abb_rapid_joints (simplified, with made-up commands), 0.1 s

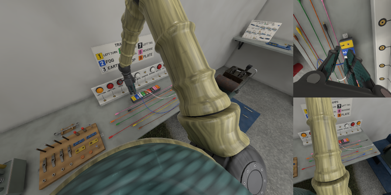R joints 130 0 6 101 -16 -42 132, 715 -192 132, -19 -11 -98, 89 -43 -12, 22. Torso joints 700. Base. Head -26 49. Camera 120 -34 746, 59 -29 -75, -44 -90 0
MoveAbsJ [130.1,0.3,6.4,100.5,-15.7,-42.3,132.3], v10, fine, tool0;
g_MoveTo 22.3;
Set_torso [700.5];
Set_base [0.0,0.0,0.0];
Set_head [-26.1,49.0];

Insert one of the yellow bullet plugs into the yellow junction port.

MoveAbsJ [132.5,8.5,9.6,104.8,-11.4,-41.6,119.4], v400, fine, tool0;
g_MoveTo 62.3;
Set_head [-25.9,49.0];
